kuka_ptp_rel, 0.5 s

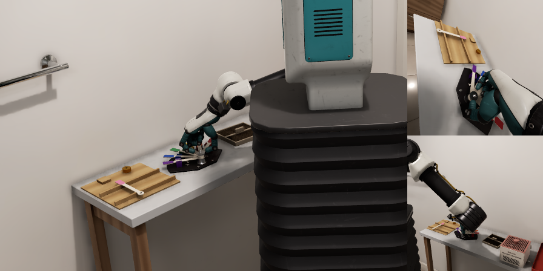R joints -28 42 105 28 -38 16, 323 -415 33, 0 0 -100, 100 1 0, 17, tips 18 24 107, 17 69 109, 7 44 70, -10 41 62, -22 40 56. Torso joints 445. Base. Camera 81 1389 840, 12 -92 -38, -99 -9 -9

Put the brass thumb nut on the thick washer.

PTP_REL {A1 -2.09, A2 3.49, A3 2.98, A4 -0.66, A5 -0.19, A6 4.55}
GRIP(16.2)
SET_thumb({thumb_x -1.0, thumb_y 0.7, thumb_z -1.1})
SET_index({index_x -0.5, index_y -0.1, index_z -1.0})
SET_middle({middle_x 0.0, middle_y 0.3, middle_z 1.4})
SET_ring({ring_x 0.0, ring_y -0.9, ring_z 2.1})
SET_little({little_x 0.8, little_y -1.1, little_z 3.2})
